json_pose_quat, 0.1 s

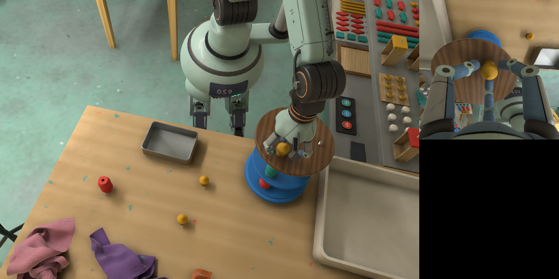R 462 54 281, 0 0 -100, -75 -66 0, 40, tips 0 -28 146, 24 14 146, -24 14 147. Base. Camera 828 -226 962, -51 12 -85, 13 99 6
{"arm": {"position": [0.462, 0.054, 0.281], "rotation": [0.000, -0.911, 0.412, 0.001], "gripper": 0.040, "thumb": [0.000, -0.028, 0.146], "index": [0.024, 0.014, 0.146], "middle": [-0.024, 0.014, 0.147]}, "base": [0.000, 0.000, 0.000]}

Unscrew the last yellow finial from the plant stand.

{"arm": {"rotation": [0.000, -0.911, 0.413, 0.001], "middle": [-0.025, 0.014, 0.147]}}
